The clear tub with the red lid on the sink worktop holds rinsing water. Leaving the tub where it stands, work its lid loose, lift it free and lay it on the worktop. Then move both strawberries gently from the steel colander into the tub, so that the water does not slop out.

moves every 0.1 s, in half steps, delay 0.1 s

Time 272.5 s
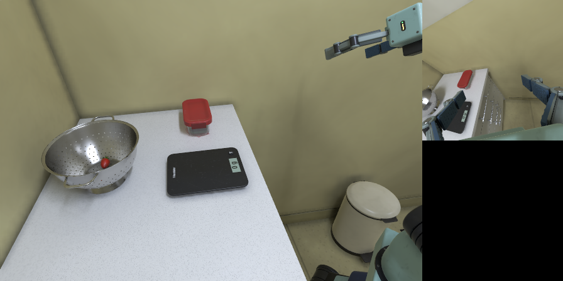C537 R583555410456558569589515544138e681557323

hold
R489500497502506496500
R472500491506514494496
R450500486510522489500
R435502485511528487494
R424504485511530484500
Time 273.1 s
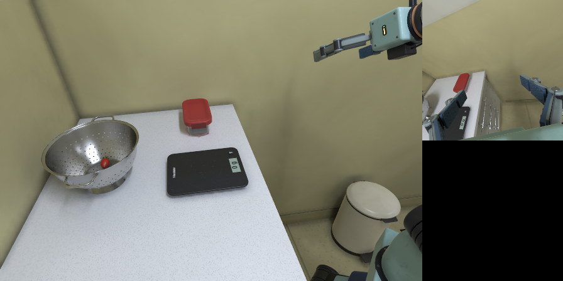C537 R574555408471556578595506530132e669543316

R417504486511532484497
R410506489509534483500
R399510495507532484500
R393514503501528486500
R392518510495522487500
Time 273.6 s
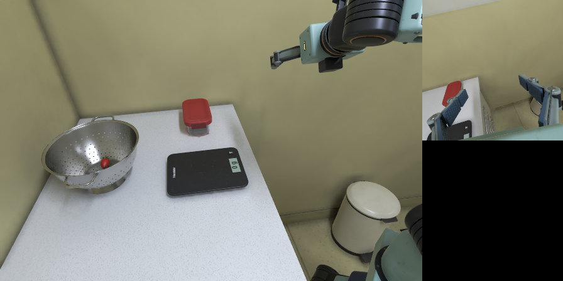C537 R549557406505553585599490500129e628520315

R390524519488516488500
R395528527482510490500
R398534535478504494500
R405540540476500498500
R411544546473496502500
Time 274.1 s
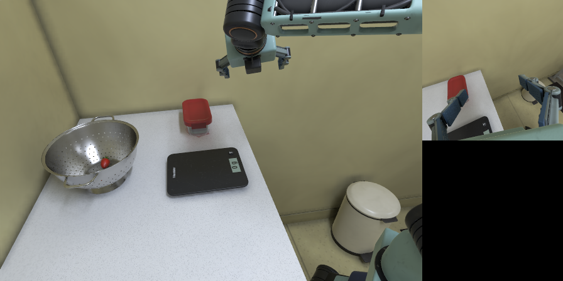C537 R521565414518566573598481493129e587520323

R413550549471492506500
R415556553467490510500
R421560551466488513500
R424564552467488515500
R428566552468488517500
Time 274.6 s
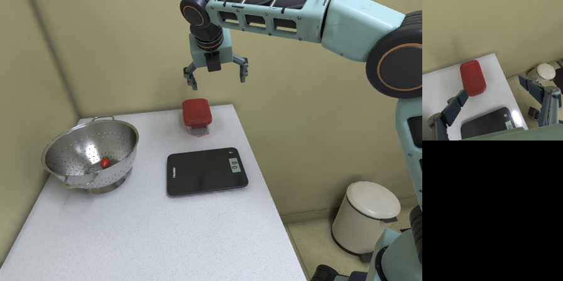C537 R501579426509585552599488503129e566529335

R442556544471488515500
R458542534478490513500
R475524520487494510500
R489510509494496506500
hold
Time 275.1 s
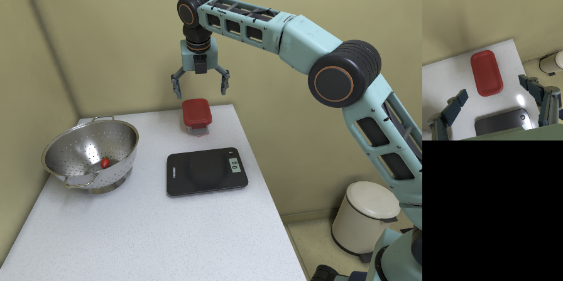C537 R489591435496594534599500512129e556543354

hold
hold
R493516511500500500495
R484536524500498500489
R475558533
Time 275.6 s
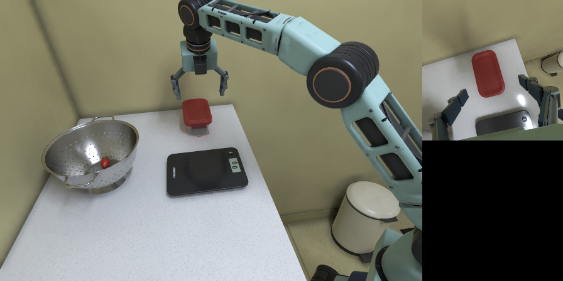C537 R487595438496594534599500513119e554545356

R473564537500498500500
R476564535
R487556529501498502500
R493540520
R495532512501498502497
